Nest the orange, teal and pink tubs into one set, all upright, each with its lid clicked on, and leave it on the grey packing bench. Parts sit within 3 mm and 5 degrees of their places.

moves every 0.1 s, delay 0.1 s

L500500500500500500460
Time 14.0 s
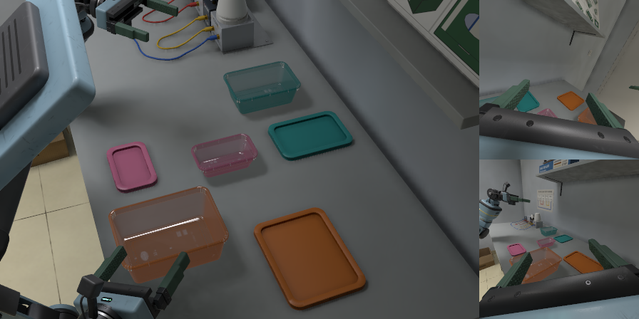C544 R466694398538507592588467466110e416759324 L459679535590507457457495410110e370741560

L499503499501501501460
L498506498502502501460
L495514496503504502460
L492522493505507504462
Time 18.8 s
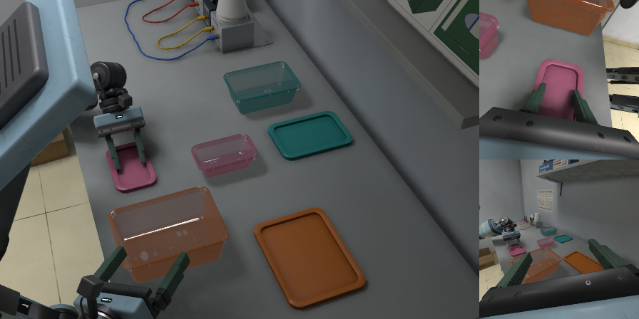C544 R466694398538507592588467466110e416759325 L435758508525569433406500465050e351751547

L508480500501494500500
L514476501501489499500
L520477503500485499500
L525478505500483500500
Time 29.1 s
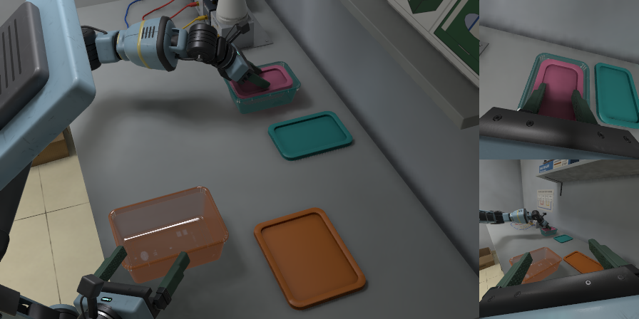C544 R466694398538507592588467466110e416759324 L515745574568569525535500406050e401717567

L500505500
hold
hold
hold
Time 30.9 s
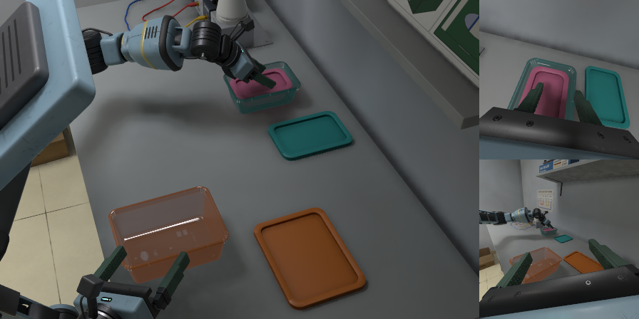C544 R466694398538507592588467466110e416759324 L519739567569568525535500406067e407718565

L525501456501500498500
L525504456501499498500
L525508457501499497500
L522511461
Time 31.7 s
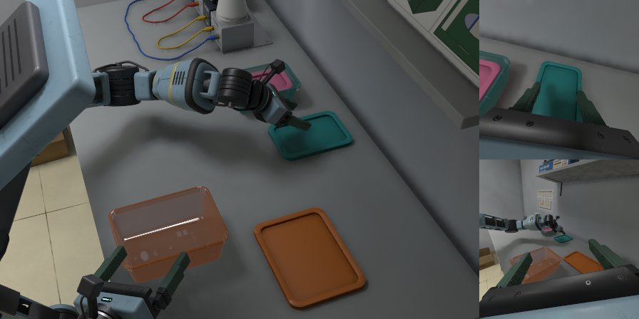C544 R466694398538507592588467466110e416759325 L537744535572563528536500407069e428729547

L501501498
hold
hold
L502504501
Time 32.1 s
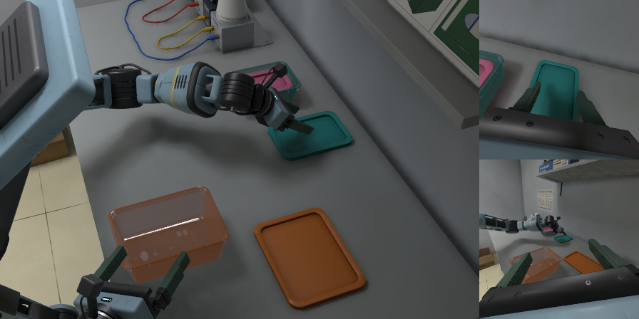C544 R466694398538507592588467466110e416759325 L538745533572563528536500407069e429729546

L504507503
L508514504
L511519505
L512523505499501500500
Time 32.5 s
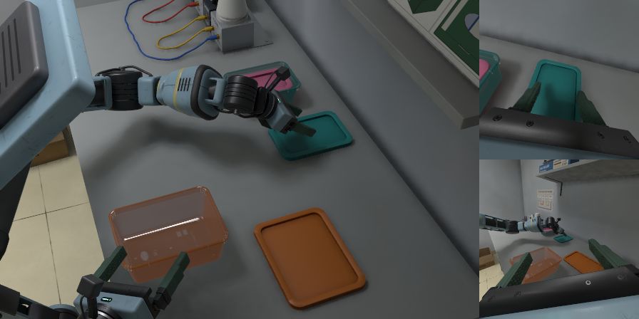C544 R466694398538507592588467466110e416759325 L541749534572563528536500407069e430730545

L511521505
L508517503
L505513501
L502508501
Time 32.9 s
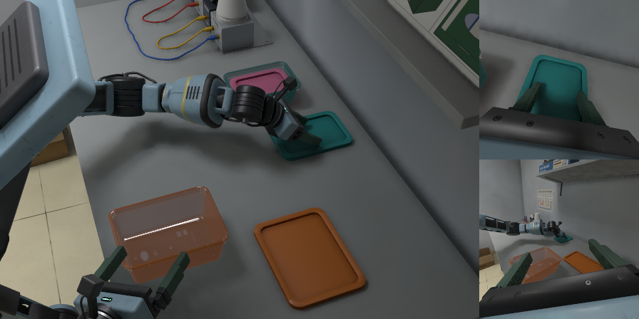C544 R466694398538507592588467466110e416759325 L545757536573563527535499406069e431732542

L500504501
L499504500
L500505500500500501521
hold
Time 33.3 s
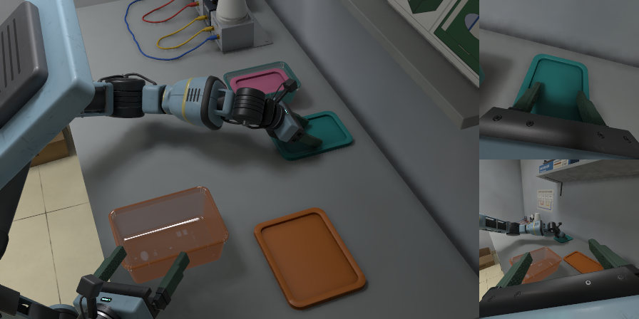C544 R466694398538507592588467466110e416759324 L545758536573563527535499406070e431733541

L500506500
hold
L499506500
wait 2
L500502500
L500497500
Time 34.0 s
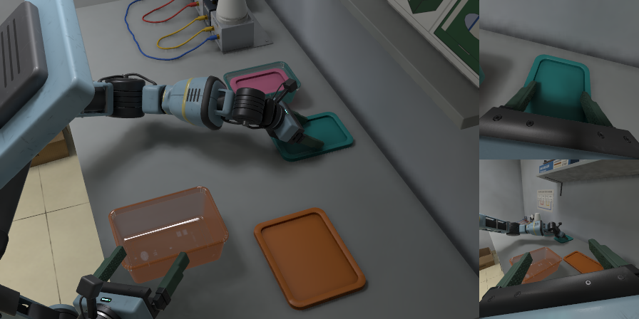C544 R466694397538507592588467466110e416759325 L545758536573563527535499406085e431733541

L499485501
L497472503
L490462507
L482461512
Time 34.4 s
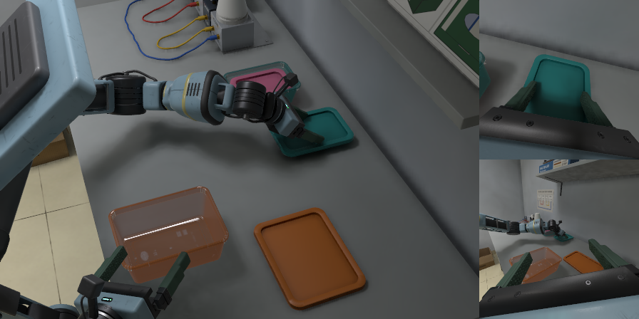C544 R466694398538507592588467466110e416759325 L545752537572563527535500406085e432731543

L472466518
L464474523500500499500e470486532
L458485526
L455494529
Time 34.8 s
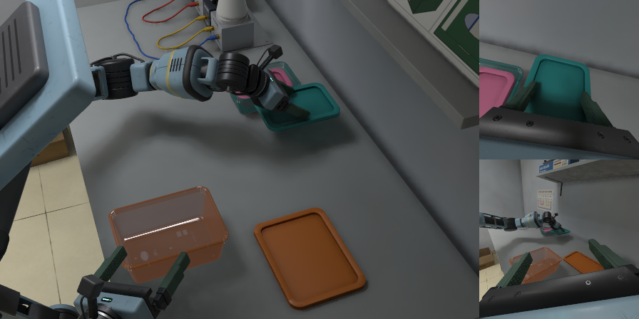C544 R466694398538507592588467466110e416759325 L534738544573563527535500406085e423725553

L454502530
L454506530
L457507527
L463506523
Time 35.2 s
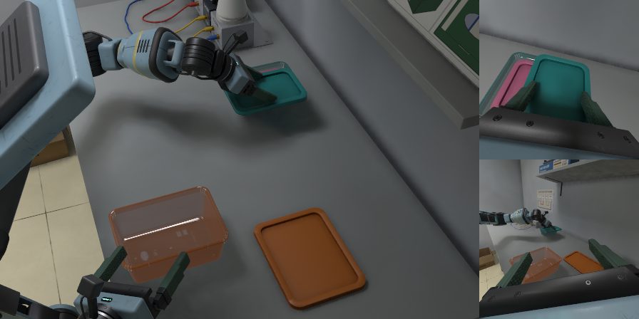C544 R466694398538507592588467466110e416759325 L517737555573563527535499406085e402718567

L474504516
L484503509
L493502504
hold
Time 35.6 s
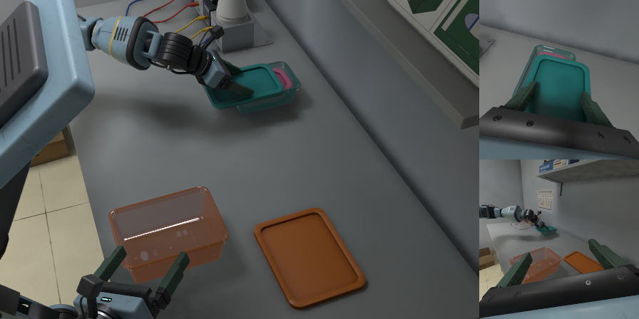C544 R466694398538507592588467466110e416759325 L503739563573562527535499406085e388706572

L500500501500500500500
hold
L500500500
hold
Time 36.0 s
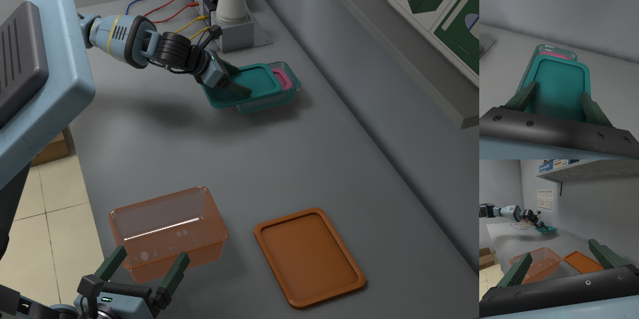C544 R466694398538507592588467466110e416759325 L502739564573562527535499406085e388705573

L501501500
L504501502
L508501505
L514502508
L518503510
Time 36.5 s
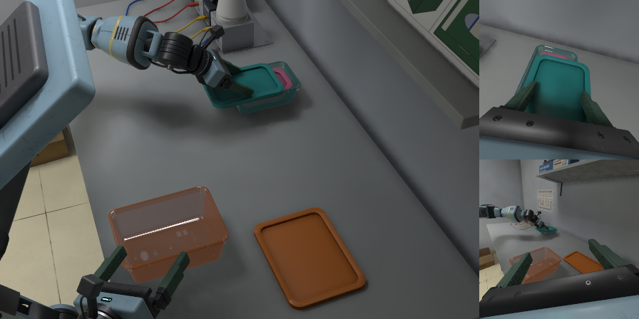C544 R466694398538507592588467466110e416759325 L503740565573563527535499406085e389707572

L516503509
L511501507
L505500503
L502500501
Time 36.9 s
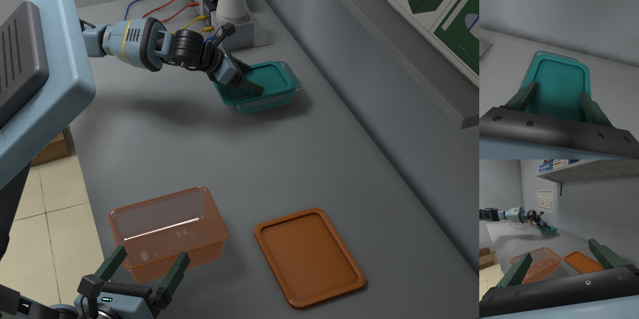C544 R466694398538507592588467466110e416759325 L510741569573563527535499406085e394713570

hold
hold
L502500503500499500500
L505499506
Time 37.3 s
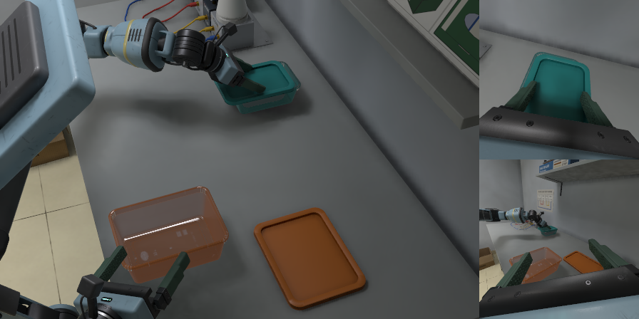C544 R466694398538507592588467466110e416759325 L510741569573563527535499406085e395713570

L509500509
L511500511
L509501510
L506502506
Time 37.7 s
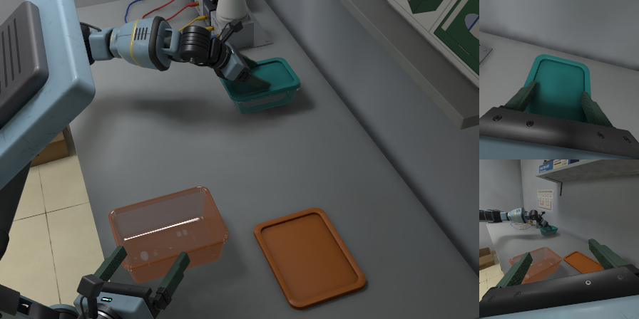C544 R466694398538507592588467466110e416759325 L514741573573563527536499407085e398715569

L503503503
L501504502
hold
L500502501500500500493
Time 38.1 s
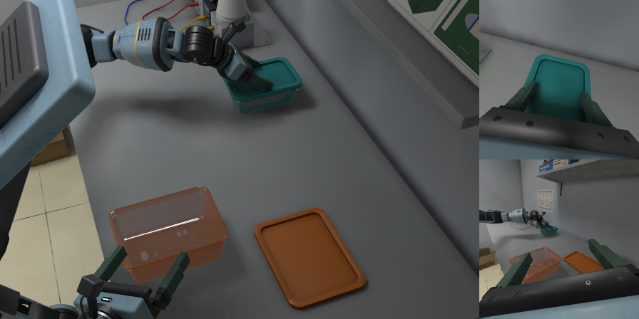C544 R466694398538507592588467466110e416759325 L515742574573563527536499407085e399716568

L500501500
L500502500
hold
L500501500
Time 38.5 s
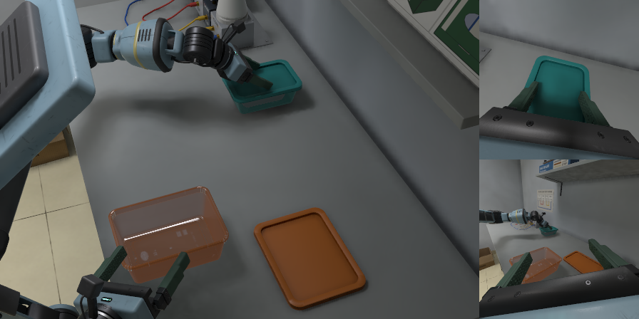C544 R466694398538507592588467466110e416759325 L515743574573563527536499407078e399717568

L500503499
L500505499
L500504500500500500503
L500502500500500501513
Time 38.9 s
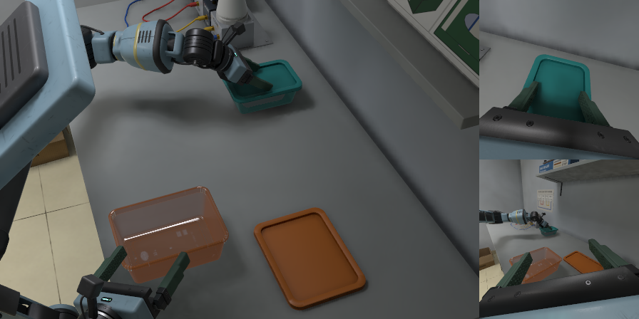C544 R466694398538507592588467466110e416759325 L515744574573562527536499407079e399717568

L500503500
hold
L500503500500500500500
hold
hold
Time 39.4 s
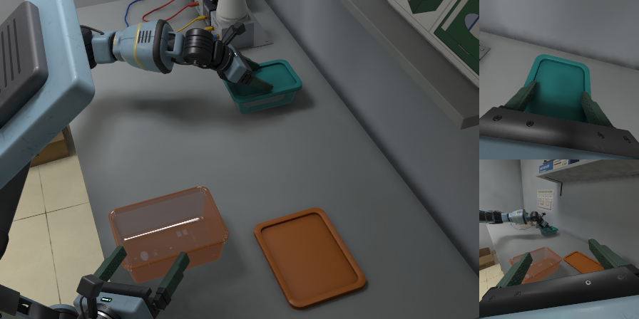C544 R466694398538507592588467466110e416759325 L515744574573562527536499407085e399717568

L500505500
L500508500500500502500
L500512500499500503500
L500518500499500504500
L500523500498500505500
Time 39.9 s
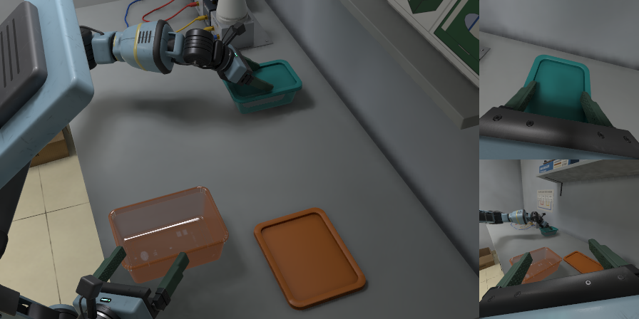C544 R466694397538506592588467466110e416759325 L516744574573562527535499406085e399717568

L499528500
L499529500498499506500
L499531500
hold
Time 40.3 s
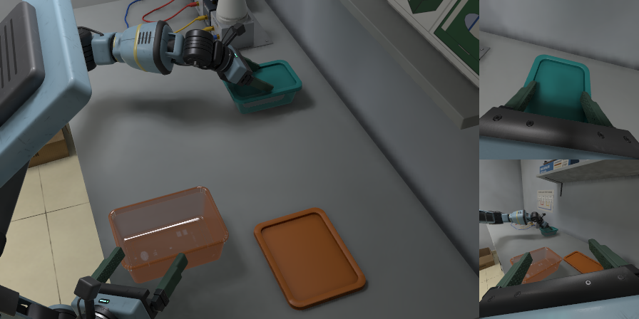C544 R466694397538506592588467466110e416759325 L516744574573562528536499407085e399718568

hold
L499529500
L500527500498500506500
L500523500
L500517500499500505500
L499510500499500503500e501497501
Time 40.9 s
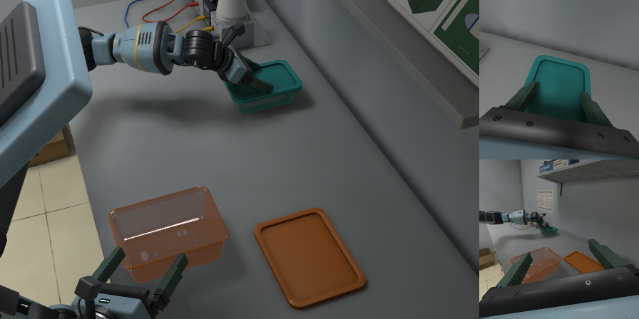C544 R466694397538506592588467466110e416759325 L516744574573562528536499407085e399718568

L499502499
L498494494500500502500
L498487488500500500500
L495481482
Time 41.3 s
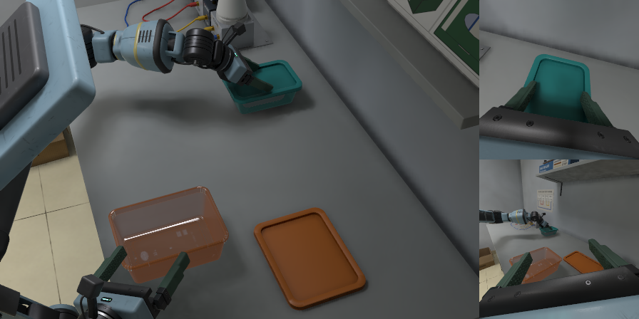C544 R466694398538507592588467466110e416759324 L515744573572563527535500406085e399716568

L492481475
L491483468
L490486462
L488487459
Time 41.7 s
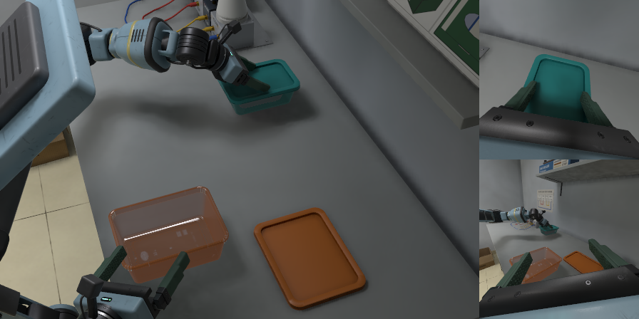C544 R466694398538507592588467466110e416759324 L512736563573563528536500407085e399715568

L488487458
L488487457
L488488456
L488488456e519505491
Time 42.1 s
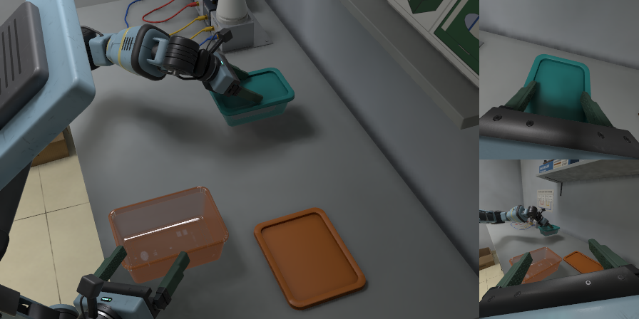C544 R466694398538507592588467466110e416759324 L507730545573563528536500407085e403717567

L488487457
L488487458
L488488457500499500500
L488488457
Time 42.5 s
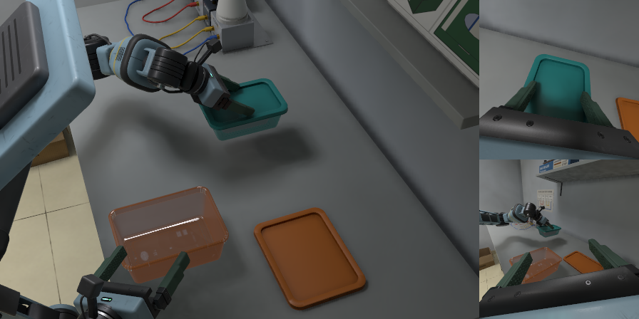C544 R466694398538507592588467466110e416759324 L502725529573563528536500407085e412720562

L488489456e530497483
L488492456499500500500e528483488
L487493457e528478487
L487496457e529478484
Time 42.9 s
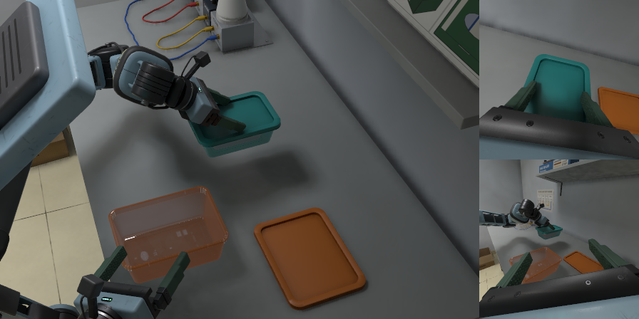C544 R466694398538507592588467466110e416759325 L497720508573562528537500407085e425719555

L487498455e531477479
L487500455e531475476
L488499455e530464475
L487500455e529455471
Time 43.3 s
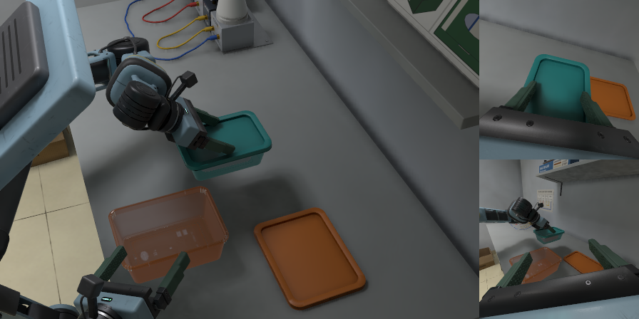C544 R466694398538507592588467466110e416759325 L492719492573562528537499407085e438709546

L487500456e526453467
L487500456e523456463
L487499456499500500500e521463457
Re501501500 L487500455e518466453
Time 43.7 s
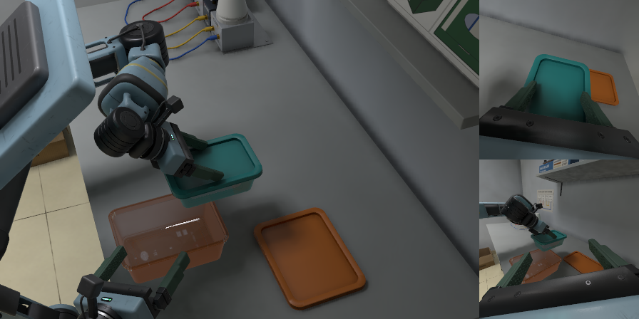C544 R466694398538507592588467466110e416758325 L486719470573562529537500407085e449690532

L487500456e513466452
L488498458e507463452
L488502462e503469455
L491500469e500476463
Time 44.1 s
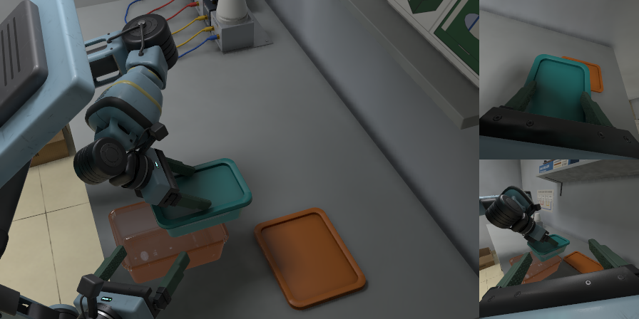C544 R466694398538507592588467466110e416758325 L480719452573562529537499407085e455675511

L493499476e498481471
L495500484e497486480
L497499490500500500500e497489487
hold
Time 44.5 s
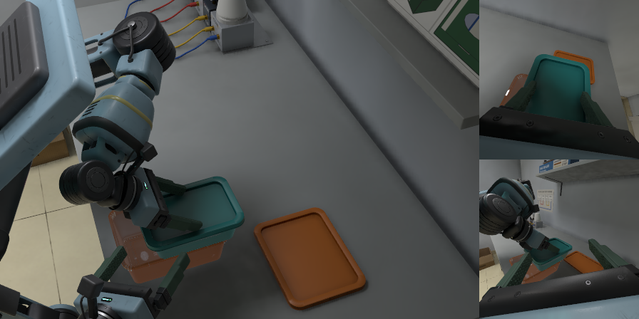C544 R466694398538507592588467466110e416759325 L477719441573562529537499407085e455666498

hold
hold
L500500500
hold
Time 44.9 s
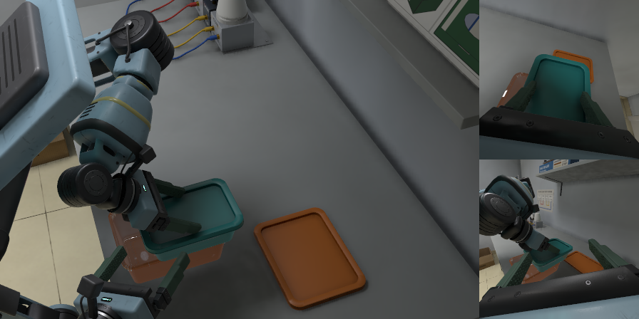C544 R466694398538507592588467466110e416759325 L477719440573562529537499407085e454665497

L498500501e498495500
L496500504e496491501
L492500507e494486503
L488501510e492482504
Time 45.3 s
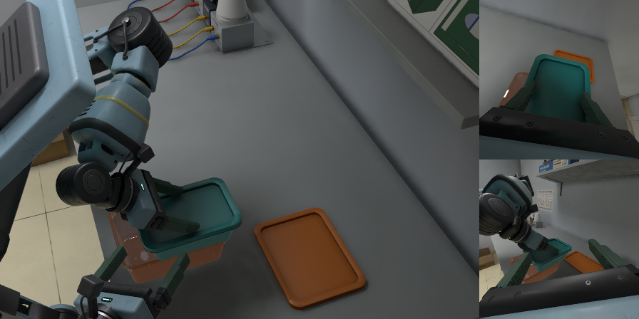C544 R466694398538507592588467466110e416759325 L475719441573562529537499407085e454663497

L484504514500500501500e491482504
L482507515e494489506
L483511514
L486516512
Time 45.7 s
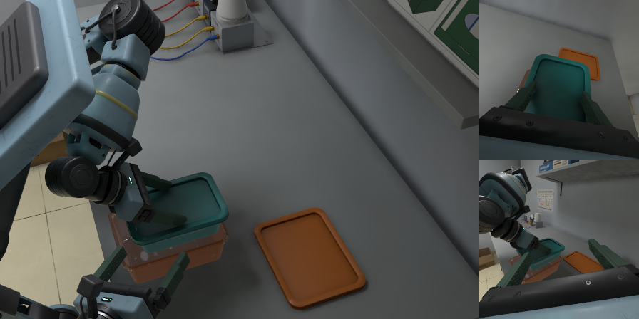C544 R466694398538507592588467466110e416759325 L469721446573562528537500407085e450657499

L490522509
L494526505500501501500
L497528502
L499527501501500500500e507515488
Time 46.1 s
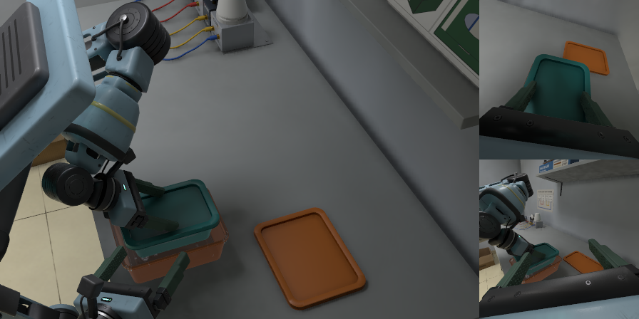C544 R466694398538507592588467466110e417759325 L465731450573563528536500407085e453661498

L500523500e506512489
L500518500500500500500e504512492
L500513500e503508496
L500508500
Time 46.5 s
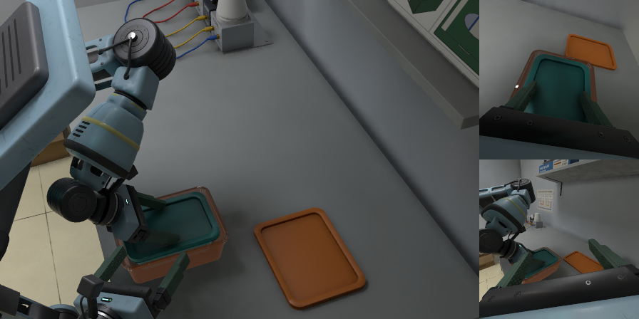C544 R466694398538507592588467466110e416759325 L465740450573563528536500407085e455667495

hold
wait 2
L500500500
L500501500
L500502500
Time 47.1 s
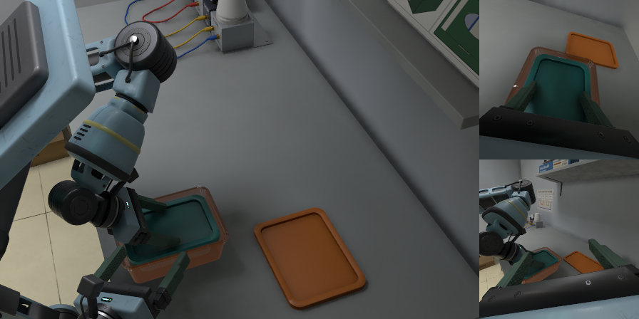C544 R466694398538507592588467466110e416759325 L465742450573563528536500407085e456669494

L499502500
L499503500
L500503500
L500502499
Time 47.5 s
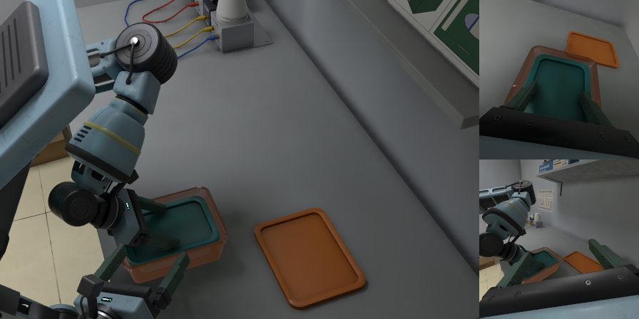C544 R466694398538507592588467466110e416759325 L465743450573563528536500407085e456669494

hold
hold
L500502500499500500493
hold
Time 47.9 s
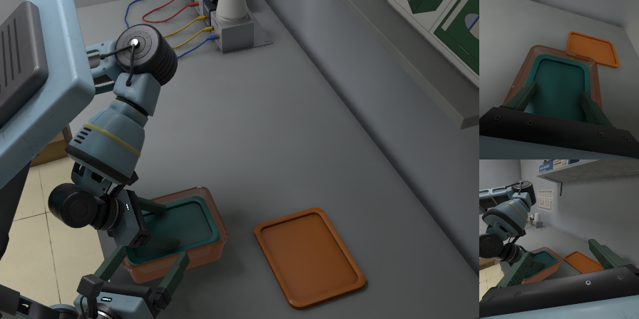C544 R466694398538507592588467466110e416759325 L465743450573562528536500407085e456670493

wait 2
L500501500
L500499500
L500495500500500500503
L501488500
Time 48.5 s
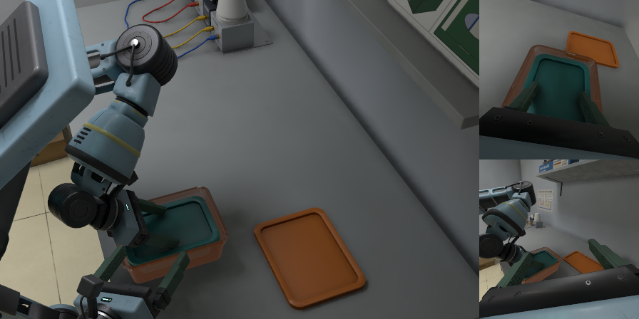C544 R466694398538507592588467466110e416759325 L465743449573562528536500407078e456670493

L504483501
L512482504499500501500
L521485507499500501460
L532490510499500501460e493492526
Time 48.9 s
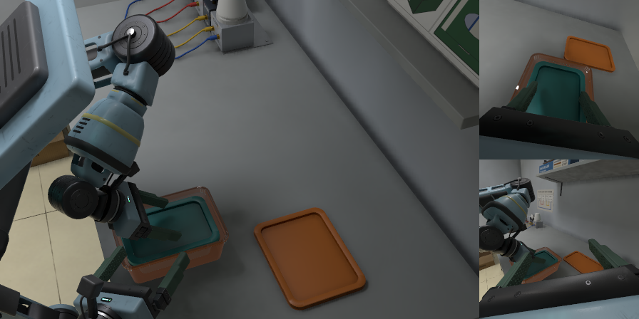C544 R466694397538507592588467466110e416759325 L467737450573563528536500407081e455666497

L541495512500500502462e493495526
L546500513e495500526
L548503515499500502500e496505524
L548506515
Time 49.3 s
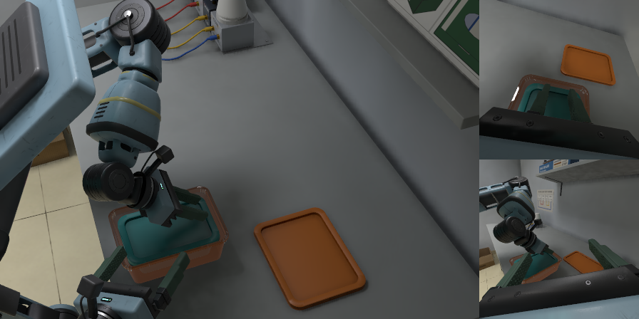C544 R466694398538507592588467466110e416759325 L483734455571565528536501407033e452664508

L548510514499501502500
L547514514499501502500
L545517514499500502500e503514506
L541517512e504512500
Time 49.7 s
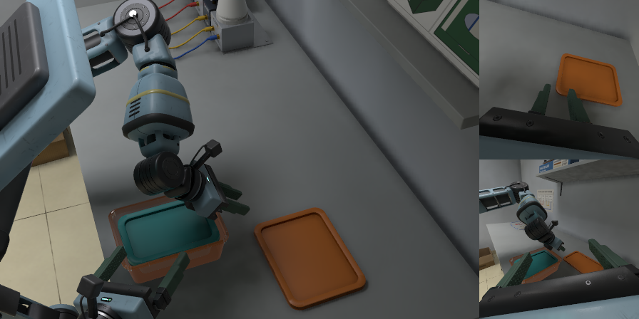C544 R466694398538507592588467466110e417759324 L501737460569567527536500407033e452669516

L535514510499500501500
L524510506
L515506504
L507503501
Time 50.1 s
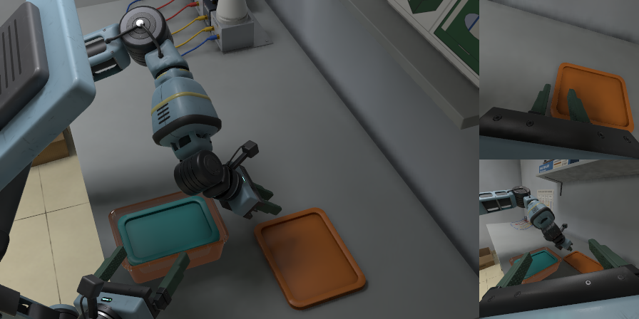C544 R466694398538507592588467466110e416759325 L519744466567569526537500407033e453674516

hold
hold
L502504501
L505510502
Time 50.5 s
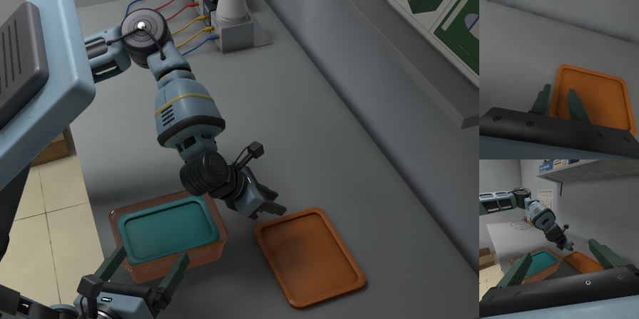C544 R466694398538507592588467466110e416759325 L520745466567569526536500407033e454675516

L510518503500501501500
L513524504
L513524505e505513493
L510521503e504511494
